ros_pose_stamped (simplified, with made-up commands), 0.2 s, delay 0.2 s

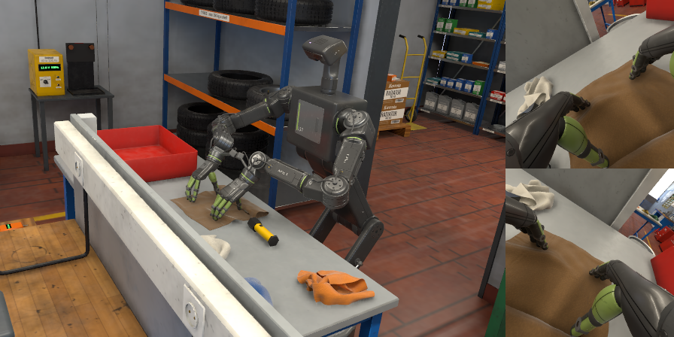R 510 -74 868, -3 17 -99, 100 6 -2, 96, tips 15 -12 123, 21 102 126, 4 104 125, -12 106 122, -28 104 103. L 497 72 869, -2 -18 -98, -100 -5 3, 96, tips 15 11 123, 21 -102 125, 4 -104 126, -13 -106 121, -28 -104 102. Base. Camera 1341 1493 1670, -52 -78 -36, -85 53 8
right_pose: {position: {x: 0.5100, y: -0.0741, z: 0.8682}, orientation: {x: -0.685, y: -0.724, z: -0.052, w: 0.068}}
right_gripper: {position: 0.0960}
right_thumb: {thumb_x: 0.0150, thumb_y: -0.0116, thumb_z: 0.1232}
right_index: {index_x: 0.0211, index_y: 0.1016, index_z: 0.1256}
right_middle: {middle_x: 0.0041, middle_y: 0.1043, middle_z: 0.1255}
right_ring: {ring_x: -0.0125, ring_y: 0.1059, ring_z: 0.1217}
right_little: {little_x: -0.0277, little_y: 0.1038, little_z: 0.1026}
left_pose: {position: {x: 0.4973, y: 0.0719, z: 0.8692}, orientation: {x: 0.723, y: -0.685, z: 0.054, w: 0.071}}
left_gripper: {position: 0.0960}
left_thumb: {thumb_x: 0.0151, thumb_y: 0.0114, thumb_z: 0.1232}
left_index: {index_x: 0.0213, index_y: -0.1020, index_z: 0.1254}
left_middle: {middle_x: 0.0042, middle_y: -0.1041, middle_z: 0.1260}
left_ring: {ring_x: -0.0126, ring_y: -0.1058, ring_z: 0.1214}
left_little: {little_x: -0.0282, little_y: -0.1040, little_z: 0.1024}
base: {forward: 0.0000, left: 0.0000, turn_left: 0.000}

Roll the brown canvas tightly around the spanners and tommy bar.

right_pose: {position: {x: 0.5378, y: -0.0724, z: 0.8846}, orientation: {x: -0.684, y: -0.724, z: -0.056, w: 0.066}}
right_gripper: {position: 0.0893}
right_thumb: {thumb_x: 0.0148, thumb_y: -0.0044, thumb_z: 0.1252}
right_index: {index_x: 0.0210, index_y: 0.1002, index_z: 0.1258}
right_middle: {middle_x: 0.0035, middle_y: 0.1003, middle_z: 0.1257}
right_ring: {ring_x: -0.0124, ring_y: 0.0989, ring_z: 0.1217}
right_little: {little_x: -0.0277, little_y: 0.0992, little_z: 0.1051}
left_pose: {position: {x: 0.5256, y: 0.0735, z: 0.8848}, orientation: {x: 0.723, y: -0.686, z: 0.056, w: 0.066}}
left_gripper: {position: 0.0921}
left_thumb: {thumb_x: 0.0152, thumb_y: 0.0060, thumb_z: 0.1247}
left_index: {index_x: 0.0213, index_y: -0.1014, index_z: 0.1255}
left_middle: {middle_x: 0.0041, middle_y: -0.1025, middle_z: 0.1257}
left_ring: {ring_x: -0.0126, ring_y: -0.0995, ring_z: 0.1215}
left_little: {little_x: -0.0281, little_y: -0.0999, little_z: 0.1048}
